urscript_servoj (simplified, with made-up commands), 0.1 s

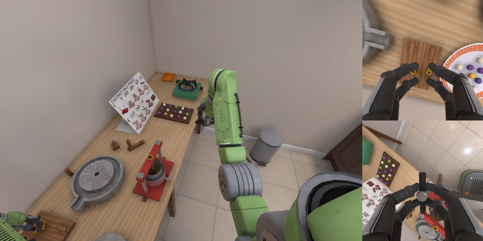R joints 12 2 79 47 129 143 -69, 592 -286 343, 31 1 -95, -95 -5 -31, 7, tips 19 -11 146, 18 12 146, -18 11 146, -18 -12 146. L joints 43 2 32 78 123 147 58, 402 481 127, 2 -3 -100, -94 35 -3, 19, tips 19 19 146, 18 -16 146, -18 -16 146, -18 16 146. Torso joints 818. Base. Camera 113 -23 849, 69 -21 -69, -29 -96 0
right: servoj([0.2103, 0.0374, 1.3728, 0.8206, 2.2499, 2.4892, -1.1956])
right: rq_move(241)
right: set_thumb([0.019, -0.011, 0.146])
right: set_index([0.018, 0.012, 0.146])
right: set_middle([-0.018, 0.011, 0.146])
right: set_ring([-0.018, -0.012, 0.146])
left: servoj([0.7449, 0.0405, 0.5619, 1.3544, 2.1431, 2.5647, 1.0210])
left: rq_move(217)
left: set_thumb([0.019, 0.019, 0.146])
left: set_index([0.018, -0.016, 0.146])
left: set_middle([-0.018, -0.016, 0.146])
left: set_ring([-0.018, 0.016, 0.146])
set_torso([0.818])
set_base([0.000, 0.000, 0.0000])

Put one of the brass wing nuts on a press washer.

right: servoj([0.2103, 0.0374, 1.3744, 0.8195, 2.2482, 2.4904, -1.1967])
right: rq_move(255)
right: set_thumb([0.018, 0.013, 0.132])
right: set_index([0.019, -0.027, 0.119])
right: set_middle([-0.018, -0.026, 0.121])
right: set_ring([-0.017, 0.025, 0.123])
left: servoj([0.8189, 0.1517, 0.4193, 1.3105, 2.2309, 2.4047, 1.1868])
left: rq_move(226)
left: set_thumb([0.019, 0.016, 0.145])
left: set_index([0.018, -0.012, 0.145])
left: set_middle([-0.018, -0.012, 0.145])
left: set_ring([-0.018, 0.012, 0.145])
set_base([0.000, 0.000, -0.0002])
